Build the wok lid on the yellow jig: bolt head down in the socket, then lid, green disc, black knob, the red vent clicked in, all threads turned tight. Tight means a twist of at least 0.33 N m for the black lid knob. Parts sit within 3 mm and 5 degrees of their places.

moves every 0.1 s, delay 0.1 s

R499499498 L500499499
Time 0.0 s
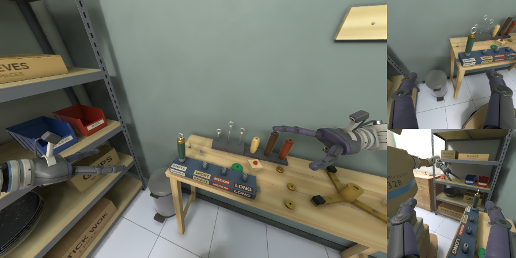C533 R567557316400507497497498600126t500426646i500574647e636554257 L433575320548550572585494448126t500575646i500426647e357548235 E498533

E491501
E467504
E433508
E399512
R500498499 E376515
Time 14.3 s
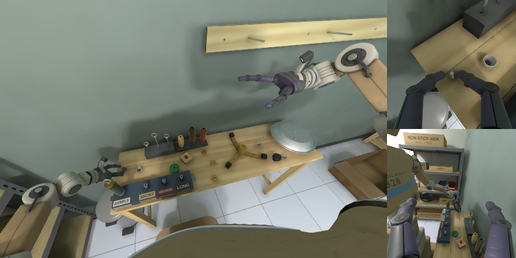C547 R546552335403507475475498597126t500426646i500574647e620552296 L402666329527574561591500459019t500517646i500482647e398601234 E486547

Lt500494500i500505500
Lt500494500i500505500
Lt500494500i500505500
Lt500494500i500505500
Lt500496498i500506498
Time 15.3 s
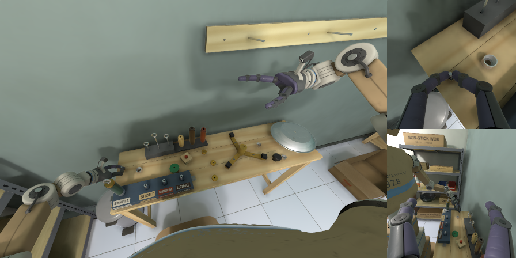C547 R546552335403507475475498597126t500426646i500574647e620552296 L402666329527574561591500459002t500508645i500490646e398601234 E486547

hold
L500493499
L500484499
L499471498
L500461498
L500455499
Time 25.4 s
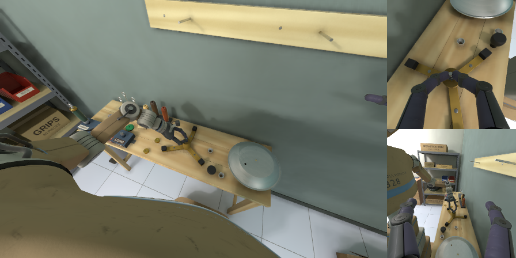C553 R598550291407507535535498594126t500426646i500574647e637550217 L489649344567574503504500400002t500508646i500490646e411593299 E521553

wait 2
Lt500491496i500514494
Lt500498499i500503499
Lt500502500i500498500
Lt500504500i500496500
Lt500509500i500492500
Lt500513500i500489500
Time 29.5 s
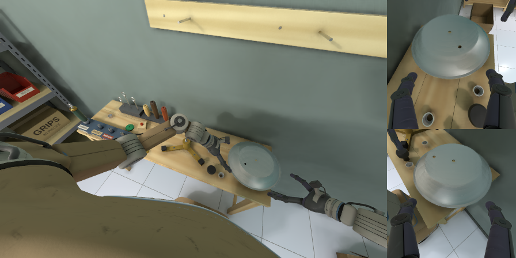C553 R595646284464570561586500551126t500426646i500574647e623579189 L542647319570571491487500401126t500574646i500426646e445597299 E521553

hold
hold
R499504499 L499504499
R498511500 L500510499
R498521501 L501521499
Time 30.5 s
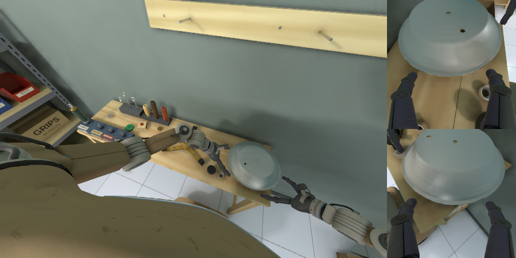C553 R593661286464571561586500551126t500426646i500574647e617587192 L545661319570571491487500401126t500574646i500426646e450597297 E521553

R494506510 L510506498
R494503508 L509504498
R496501504 L504501499
R497499501
hold
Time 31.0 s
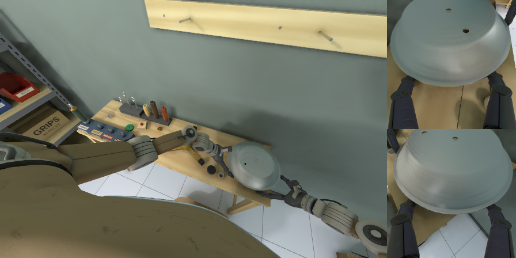C553 R591665290464571561586500550126t500426646i500574647e614591197 L549665318570571491487500401126t500574646i500426646e456595297 E521553

hold
R500494499 L499494499
R500488499 L499487499
R499477499 L499476499
R498467500 L499467500
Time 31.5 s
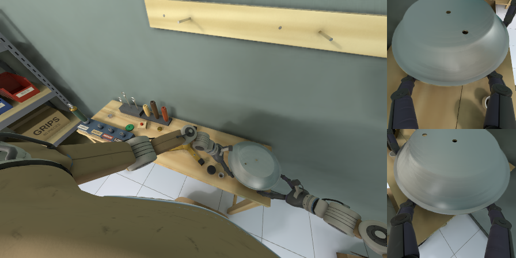C553 R591662290465571561586500550126t500426646i500574647e615590196 L549662318570571491487500401126t500574646i500426646e455596296 E521553

R498462500 L499462499
R498463500 L499463499e494496508
R499471500 L499472499
R499481500 L499481500t500501500i500501501
R499491499 L499491499
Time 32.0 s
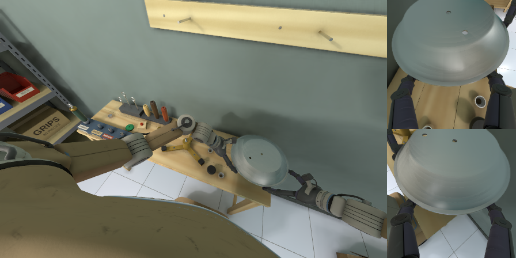C553 R591646290465571561587500550126t500425646i500574646e621583193 L549646318570571491488500401126t500574646i500425646e451595299 E521553

hold
R498498499 L499498499t500499500
Lt500499500i500502500
hold
B500501500
B500502500
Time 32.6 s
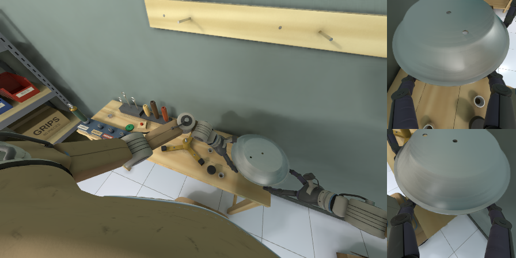C553 R591645290464571561587500550126t500425646i500575646e621582193 L549645318570571491487500401126t500575646i500426647e451595299 E521553

Ri500499501 B500504500
B500506500
B500507500
Ri500498500 B500508500
B500509500
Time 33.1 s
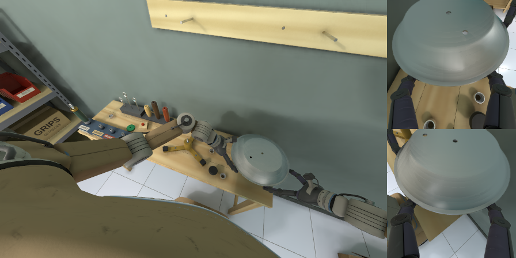C553 R591645290464571561587500550126t500426646i500575647e622582193 L549645318570571491487500401126t500575646i500426646e451595299 E521553

Ri500498500 B499510500
Li500500501 B499510500
B500511500
Ri500498501 Lt500500499 B500511500
B500510499
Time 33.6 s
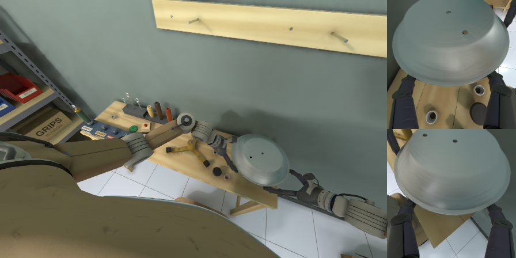C553 R591645290464571561587500550126t500425646i500574646e622582193 L549645318570571491487500401126t500574646i500425647e451595299 E521553

Li500502500 B500509499
B500509500
Lt500500501i500502500 B500508500
B500507500
B500505500
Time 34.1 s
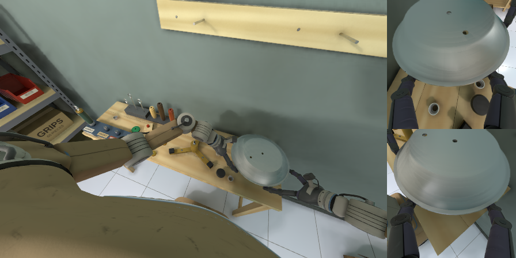C553 R591645290465571561587500550126t500425646i500574647e622582193 L549645318570571491487500401126t500575646i500426646e451595299 E521553

B500504500
Ri500499501
hold
B499501500
B499503500
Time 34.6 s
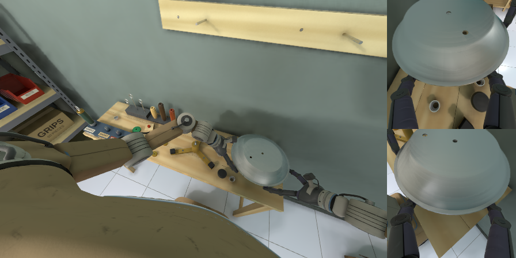C553 R591645290464571561587500550126t500425646i500575647e621582193 L549645318570571491487500401126t500575646i500426646e451595299 E521553

B500505500
R498497500 B500507500
Ri500498500 B500508500
B500509500
Ri500498500 Li500501501 B500509500
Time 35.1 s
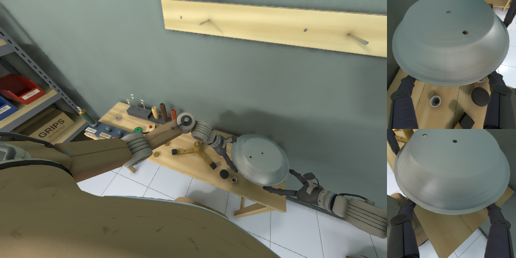C553 R591644290464571561587500550126t500425646i500574647e622582193 L549645318570571491487500401126t500575646i500426646e451595299 E521553

B500510500
Lt500499500 B500510500
B500511500
B499511500
Li500502501 B499510500
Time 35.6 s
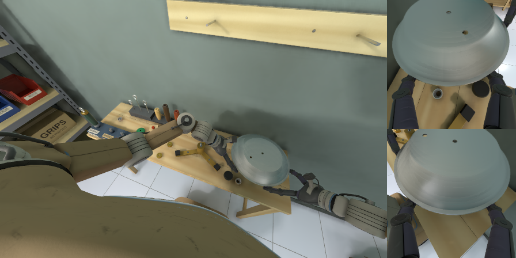C553 R591645290464571561587500550126t500425646i500574646e621582193 L549645318570571491487500401126t500574646i500425647e451595299 E521553

B500509500
Ri500499501 B500508500
B500507500
Lt500500499 B500506500
Li500503500 B500504500
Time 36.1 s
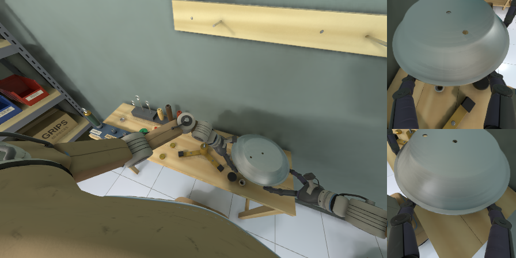C553 R591645290464571561587500550126t500425646i500574647e622582193 L549645318570571491487500401126t500574646i500426647e451595299 E521553

Lt500501500 B500502500
hold
B500502500
Li500501500 B500503500
B500504499
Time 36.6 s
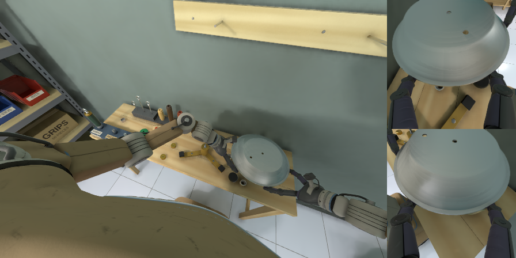C553 R591645290464571561587500550126t500425646i500574647e621582193 L549645318570571491487500401126t500575646i500427646e451595299 E521553

Li500500501 B500506499
B500508500
B499509500
B499509500
B500510500
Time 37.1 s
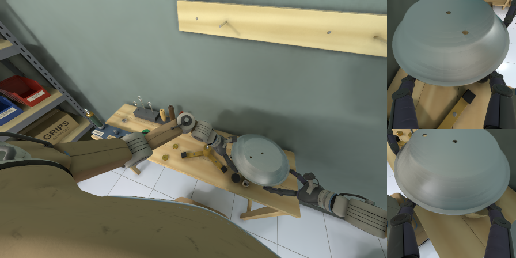C553 R591644290464571561587500550126t500425646i500574647e621582193 L549645318570571491487500401126t500575646i500426647e451595299 E521553

B500510500
B500510500
Ri500498500 B500511500
B500511500
B500510500
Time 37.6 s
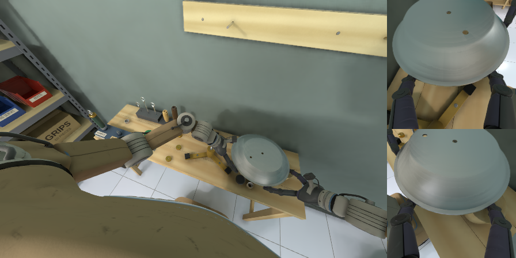C553 R591645290464571561587500550126t500425646i500574647e622582193 L549645318570571491487500401126t500575646i500426647e451595299 E521553

B500508500
Li500502500 B500506500
Ri500499501 B499505500
B499504500
Ri500499501 Li500501500 B500503500
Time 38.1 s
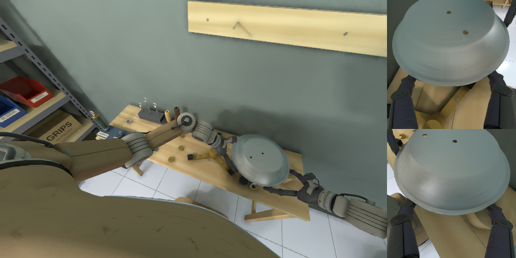C553 R591645290464571561587500550126t500425646i500574646e621582193 L549645318570571491487500401126t500575646i500427647e451595299 E521553

hold
B500501500
B500502500
Li500500501 B500505500
B500506500
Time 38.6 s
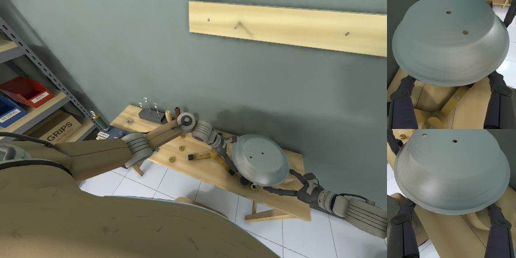C553 R591645290464571561587500550126t500425646i500574647e621582193 L549645318570571491487500401126t500575646i500427646e451595299 E521553

B500507500
B500508500
B500510499
B499510499
Li500502500 B499511500
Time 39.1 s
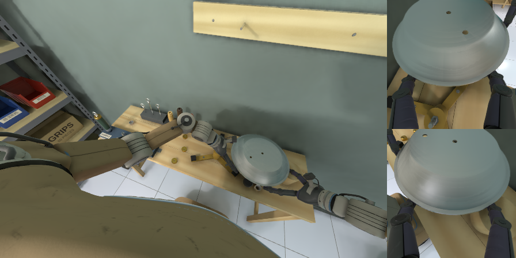C553 R591645290464571561587500550126t500425646i500574647e622582193 L549645318570571491487500401126t500575646i500425647e451595299 E521553

B500511500
B500511500
B500510500
B500509500
B500508500
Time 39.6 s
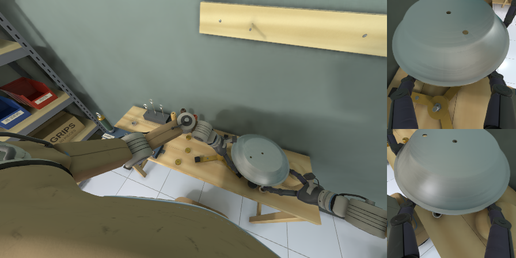C553 R591644290464571561587500550126t500425646i500574647e622582193 L549645318570571491487500401126t500575646i500426646e451595299 E521553

Ri500498500 B500508500
B500507500
B500505500
hold
hold
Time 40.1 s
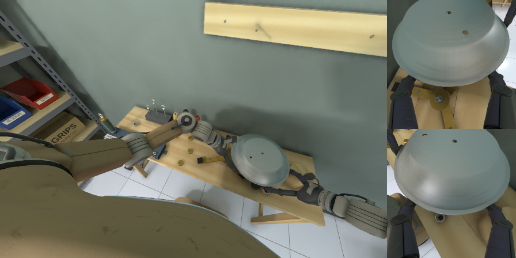C553 R591644290464571561587500550126t500425646i500573646e622582193 L549645318570571491487500401126t500575646i500426646e451595299 E521553

Ri500499501 B500501500
B500503500
Li500500501 B499504500
B499505500
B500507500
